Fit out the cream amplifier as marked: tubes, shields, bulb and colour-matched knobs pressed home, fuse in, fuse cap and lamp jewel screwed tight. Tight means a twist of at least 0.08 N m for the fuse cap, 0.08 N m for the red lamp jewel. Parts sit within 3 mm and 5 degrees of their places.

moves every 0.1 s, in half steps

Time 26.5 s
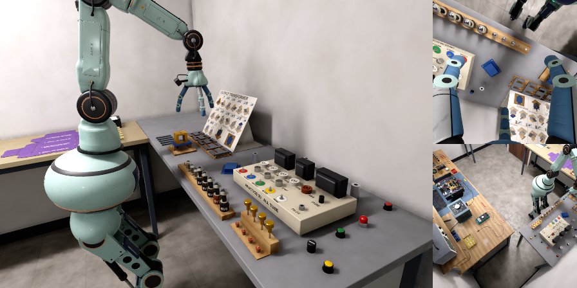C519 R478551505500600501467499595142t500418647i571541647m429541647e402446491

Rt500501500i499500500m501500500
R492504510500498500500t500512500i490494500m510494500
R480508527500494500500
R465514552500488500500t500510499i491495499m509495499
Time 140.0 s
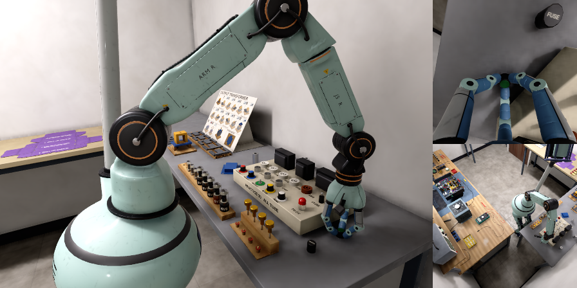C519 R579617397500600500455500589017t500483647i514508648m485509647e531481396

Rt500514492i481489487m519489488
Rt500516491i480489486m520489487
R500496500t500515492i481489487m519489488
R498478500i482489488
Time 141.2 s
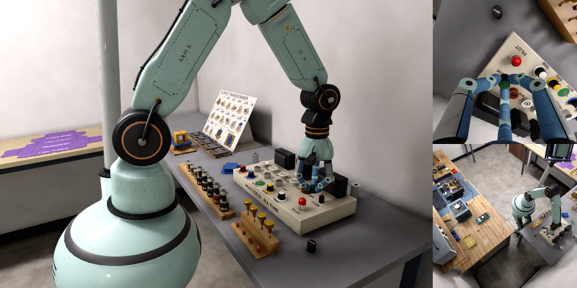C519 R562592417501600499441501581015t500484646i512507646m486508646e509462402

R429494583500480502500
R431500580500482502500
R429504583502482501500
R429508583502480500500
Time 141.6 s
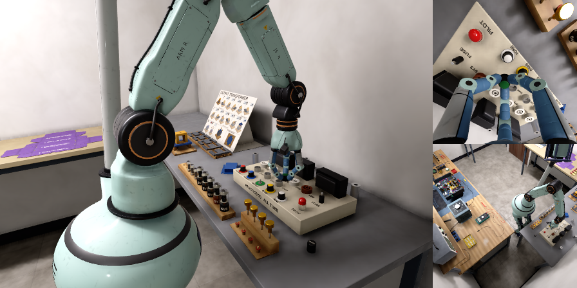C519 R546592435500600500430501572015t500484646i512507646m486508646e501459409

R431510580500480500500
R435514573500482502500
R446520565502486501500
R465524541502490501500
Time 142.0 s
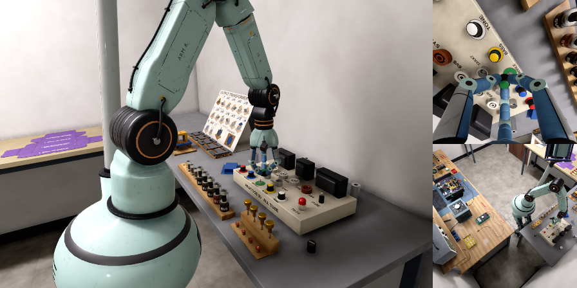C519 R533595450501600499422501562015t500484646i512507646m486508646e497459416

R482524519
R496516507
Rm518488488
R500500500
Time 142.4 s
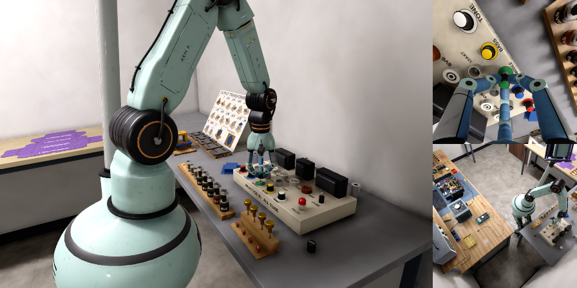C519 R532598451500600500421500562015t500484646i512507646m485508646e498461419

hold
hold
R498504499
R496508499
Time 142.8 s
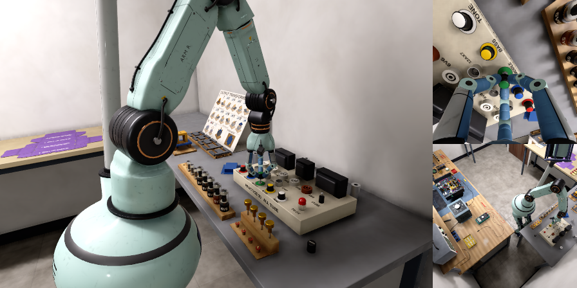C519 R531598451500600500421500562015t500484646i512507646m485508646e498461419

R496508501
R498506500
R500506500
R500506500
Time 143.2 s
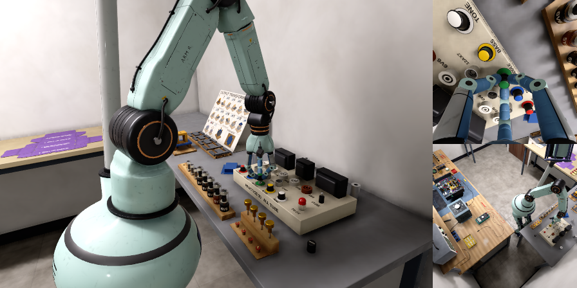C519 R531600451500600500421500562015t500484646i512507646m485508646e499462420

R500506500
R500506500i483488489
hold
R500502500
hold
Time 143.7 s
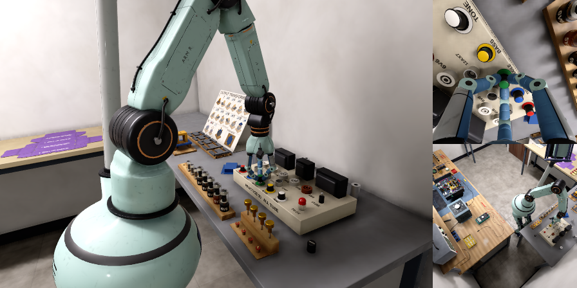C519 R531601451500600500421500562015t500484646i512506646m486507646e500462420

hold
R500506500t500519490i479487486m522487486
R500514500t500526483i470482475m531482475
R500518500t500527483i469482474m532481474
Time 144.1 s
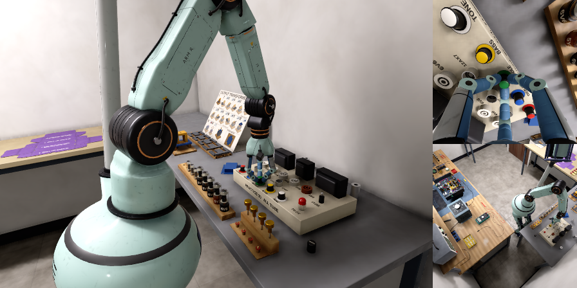C519 R531603451500600500421500562014t500484646i512506646m486508645e501463421

R500520500i469481474
R500520500m531480474
R500524500
R500524502i468483474m532482475
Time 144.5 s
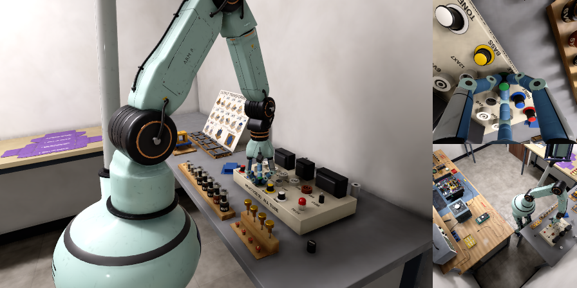C519 R531604451500600500421500562013t500485645i512505645m487508644e502464422

R500522502
R500514502
R500504502
R500496500
R500488500
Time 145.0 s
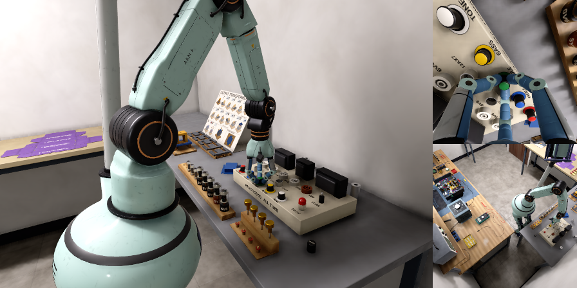C519 R531604451500600500421500562013t500485645i512505645m487508645e502464422

R500488502
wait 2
R500496502t500514493i482490489m518489489
R500500500t500501500i499500500m500499500
R500500500t500498500i502501500m498501500
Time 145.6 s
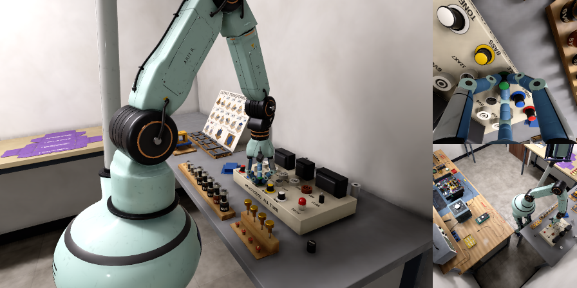C519 R531604451500600500421500562015t500484646i513506646m486509646e502464422

Rt500496500i503502500m497502500
Rt500493500i507505500m495503500
Rt500492500i508506500m494503500
Rt500496500i506504500
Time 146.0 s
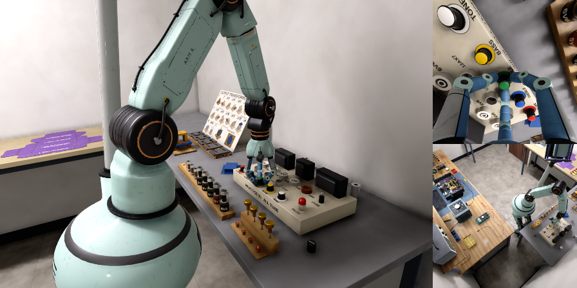C519 R531604451500600500421500562029t500476646i519510646m481512646e502464422

R500492500t500497501i504503501m496502501
R498476500
R488462509500496500500t500499500
R470454522500492500500i501501500
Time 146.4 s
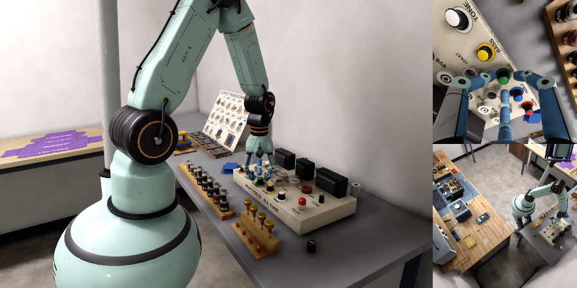C519 R530599452500600500421500561037t500474647i523513647m477513647e498461420

R449458537500488500500
R430472552500486500500
R422488560500482500500
R418496563500480500500
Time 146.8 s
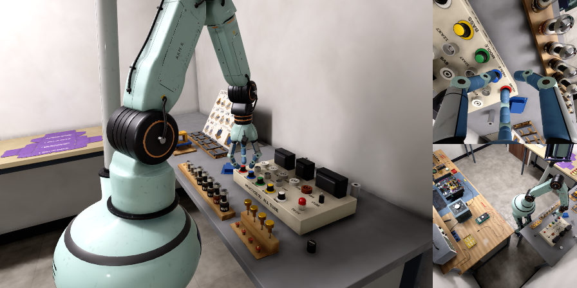C519 R516593462501600500415501552037t500474646i523513647m477513647e489457421

R416500561500480502500
R416504561500482502500
R416506563500482502500
R418508563500482502500
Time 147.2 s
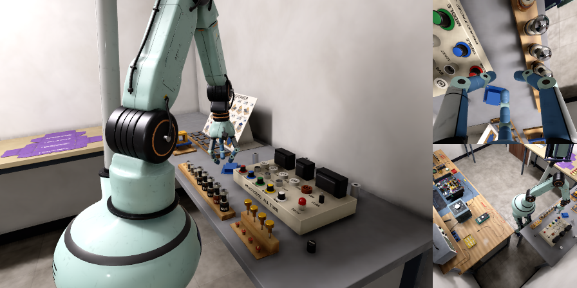C519 R498593476501600500408501539037t500474646i523514647m477513647e483458428

R418510563500480502500
R418510561500480502500
R418510561502482501500
R416510563502482501500
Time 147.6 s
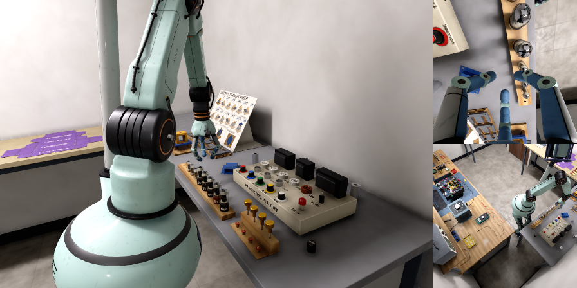C519 R480595489501600500403501526037t500474646i523514647m477513647e476462437

R420510560500482502500
R429512554500484502500
R446514542502486500500
R469516524502492500500
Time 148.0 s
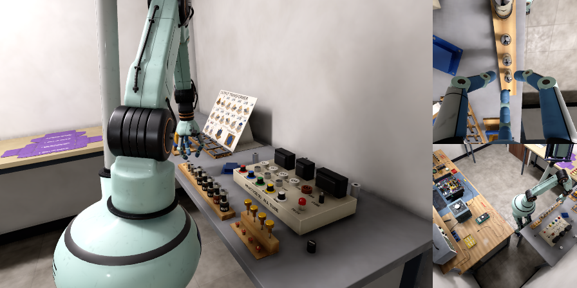C519 R465598500501600500401501513037t500474646i523514647m477513647e469467446

R484516512
R495508503500500502500
R500502500
hold
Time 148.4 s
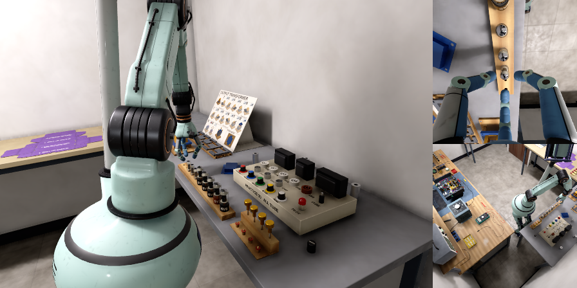C519 R463600502500600500401500512037t500474646i523514647m477513647e468468448

hold
R502512500t500504500i495497500m504497500
R502524500
R500534502t500504500i495497500m505497500
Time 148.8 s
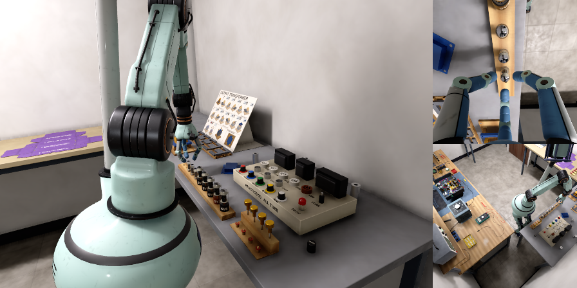C519 R463602502500600500401500512031t500477646i520512647m480512647e468470450

R500536502t500504501i495497500m505497500
R500532500t500504500i495497500m505497500
R500520500t500505500i495497500m505497500
R500510500t500505500i495497500m505497500
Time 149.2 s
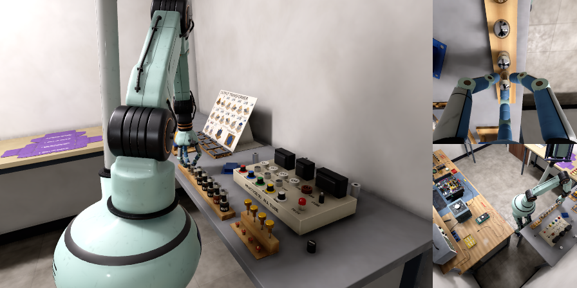C519 R463609502500600500401500512019t500482647i515509647m485508647e468473453

Rt500505500i499499500m501500500
Rt500503498i494497497m506497497
Rt500509495i486492492m514492492
Rt500514492i479488487m520488487
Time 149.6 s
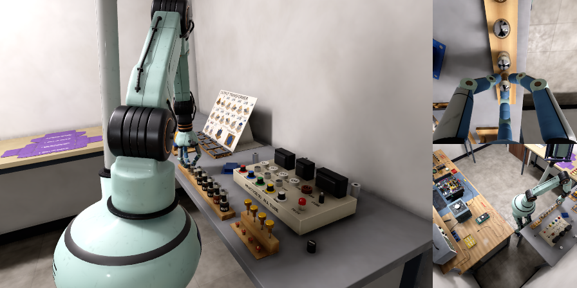C519 R463609502500600500401500512015t500484646i513508647m487507647e468474454

Rt500515492i479488486m521488487
R500496500m520489487
R502478500
R505454497
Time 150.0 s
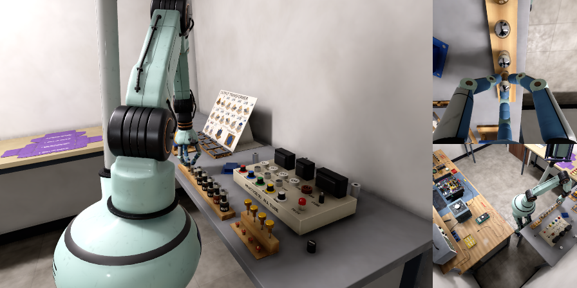C519 R463606502500600500401500512014t500484646i513508646m487507646e468472452

R516430488500504500500
R531416476500510500500
R555422462500516500500
R573440452500520500500
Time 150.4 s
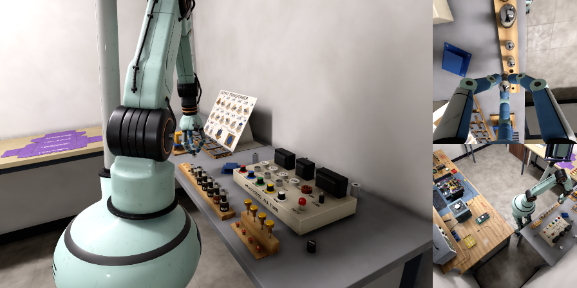C519 R472590496500600501402500521014t500484646i513508646m487507646e471462440

R585458443498524500500
R588472440498526500500
R592486439498526499500m521490488
R592496439500526498500
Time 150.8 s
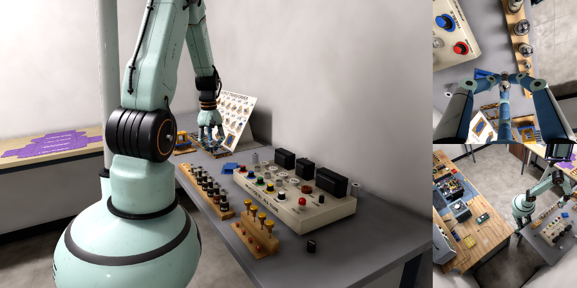C519 R492585483500600500408500539014t500484646i513508646m487507646e478457427

R592500439500528498500
R592504437498528499500
R594508436498526499500
R592512439500526500500
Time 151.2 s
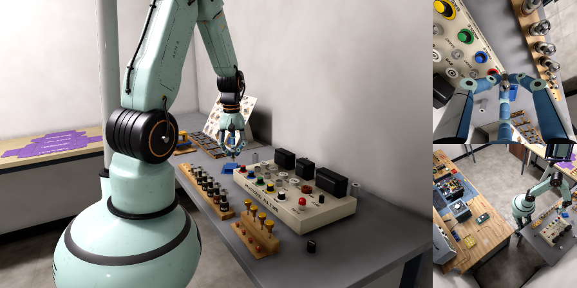C519 R512586469500600500418499557014t500484646i513508646m487507646e484455420

R592512439500526500500
R594512438498526499500
R594512438498528499500
R592512439500528498500
